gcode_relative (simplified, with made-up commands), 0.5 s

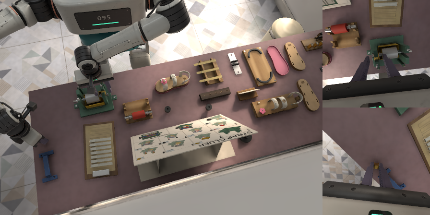R 510 -330 40, 1 0 -100, 70 71 0, 18. L 355 -60 97, 0 1 -100, 10 -100 -1, 47. Base. Camera 776 85 999, -32 9 -94, 16 99 4

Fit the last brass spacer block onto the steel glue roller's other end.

T1 G91 G1 X-37.1 Y43.7 Z85.9 A-0.1 B0.0 C12.7 S11.7
T2 G91 G1 X24.6 Y67.5 Z52.0
M100 (base) 0.1 -0.5 -0.1
